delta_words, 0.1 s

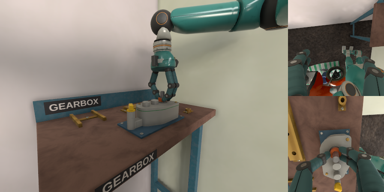R 65 68 393, 3 100 -2, 68 -3 -73, 20, tips 0 -22 145, 12 15 146, -12 15 146. L -425 -198 -54, 0 100 0, 82 0 57, 126, tips 0 75 145, 12 -74 147, -12 -74 147. Base. Head -34 10. Camera 147, 0 17 99, 100 0 0

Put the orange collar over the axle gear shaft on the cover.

R close 15t500506498i500496498m500495498 L right 0
